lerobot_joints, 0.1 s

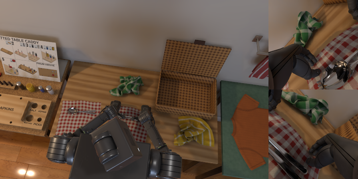R joints 6 12 -35 88 -8 -55 37, 468 -84 13, 0 0 -100, 100 7 0, 16, tips 13 25 105, 18 53 106, 4 53 105, -10 56 102, -23 57 92. L joints 11 18 -43 88 -5 -56 45, 472 89 12, 0 0 -100, -100 7 0, 17, tips 12 -24 104, 17 -55 105, 3 -53 105, -10 -53 102, -23 -55 92. Torso joints 854. Base. Camera -71 -96 1420, 45 6 -89, 15 -99 1
{"right_j1.pos": 6.1, "right_j2.pos": 11.9, "right_j3.pos": -34.8, "right_j4.pos": 88.3, "right_j5.pos": -8.2, "right_j6.pos": -55.2, "right_j7.pos": 37.0, "right_grip.pos": 19, "right_thumb_x.pos": 12.6, "right_thumb_y.pos": 24.8, "right_thumb_z.pos": 104.6, "right_index_x.pos": 17.7, "right_index_y.pos": 52.9, "right_index_z.pos": 105.8, "right_middle_x.pos": 3.7, "right_middle_y.pos": 53.3, "right_middle_z.pos": 105.3, "right_ring_x.pos": -10.2, "right_ring_y.pos": 55.5, "right_ring_z.pos": 101.8, "right_little_x.pos": -22.8, "right_little_y.pos": 56.9, "right_little_z.pos": 92.0, "left_j1.pos": 11.2, "left_j2.pos": 17.9, "left_j3.pos": -43.5, "left_j4.pos": 87.9, "left_j5.pos": -4.9, "left_j6.pos": -55.6, "left_j7.pos": 45.3, "left_grip.pos": 21, "left_thumb_x.pos": 12.5, "left_thumb_y.pos": -24.2, "left_thumb_z.pos": 104.3, "left_index_x.pos": 17.4, "left_index_y.pos": -54.5, "left_index_z.pos": 105.1, "left_middle_x.pos": 3.3, "left_middle_y.pos": -53.1, "left_middle_z.pos": 105.2, "left_ring_x.pos": -10.4, "left_ring_y.pos": -53.4, "left_ring_z.pos": 102.3, "left_little_x.pos": -23.4, "left_little_y.pos": -54.7, "left_little_z.pos": 91.6, "t1.pos": 854.5, "forward.pos": 0.0, "left.pos": 0.0, "turn_left.pos": 0.0}

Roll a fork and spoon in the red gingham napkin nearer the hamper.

{"right_j1.pos": 5.6, "right_j2.pos": 12.0, "right_j3.pos": -34.8, "right_j4.pos": 88.8, "right_j5.pos": -8.4, "right_j6.pos": -55.3, "right_j7.pos": 37.1, "right_grip.pos": 9, "right_thumb_x.pos": 12.6, "right_thumb_y.pos": 28.7, "right_thumb_z.pos": 104.5, "right_index_x.pos": 17.7, "right_index_y.pos": 45.9, "right_index_z.pos": 105.8, "right_middle_x.pos": 3.7, "right_middle_y.pos": 48.3, "right_middle_z.pos": 105.3, "right_ring_x.pos": -10.2, "right_ring_y.pos": 51.6, "right_ring_z.pos": 101.8, "right_little_x.pos": -22.8, "right_little_y.pos": 51.5, "right_little_z.pos": 92.0, "left_j1.pos": 10.8, "left_j2.pos": 18.1, "left_j3.pos": -43.5, "left_j4.pos": 88.5, "left_j5.pos": -5.1, "left_j6.pos": -55.9, "left_j7.pos": 45.4, "left_grip.pos": 12, "left_thumb_x.pos": 12.5, "left_thumb_y.pos": -28.1, "left_thumb_z.pos": 104.3, "left_index_x.pos": 17.4, "left_index_y.pos": -50.5, "left_index_z.pos": 105.1, "left_middle_x.pos": 3.3, "left_middle_y.pos": -48.2, "left_middle_z.pos": 105.2, "left_ring_x.pos": -10.4, "left_ring_y.pos": -48.4, "left_ring_z.pos": 102.3, "left_little_x.pos": -23.4, "left_little_y.pos": -49.8, "left_little_z.pos": 91.6, "t1.pos": 854.4, "forward.pos": 0.1, "left.pos": 0.0, "turn_left.pos": 0.0}
